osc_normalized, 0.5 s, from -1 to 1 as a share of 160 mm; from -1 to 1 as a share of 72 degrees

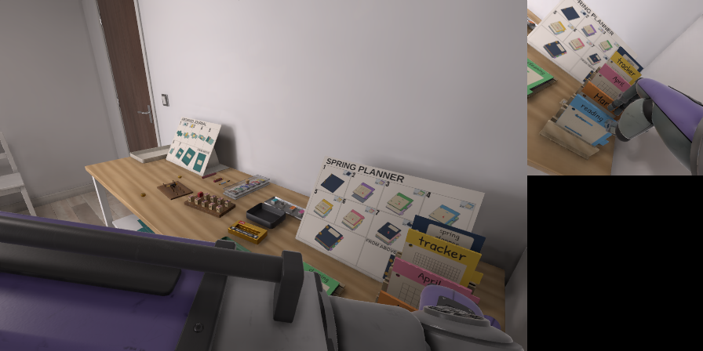R 643 -219 169, 28 9 -96, 91 30 30, 16, tips 15 32 122, 24 63 123, 7 63 123, -8 31 78, -18 32 70. Base. Camera 321 -305 517, 46 80 -38, 87 -49 1

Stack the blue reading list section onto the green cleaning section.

[0.004, -0.002, -0.113, -0.001, 0.003, 0.000, 0.66, 0.000, 0.000, 0.000, 0.000, -0.006, 0.001, 0.000, -0.006, 0.000, 0.000, 0.000, 0.000, 0.000, 0.000, 0.000, 0.000, 0.000, 0.000]
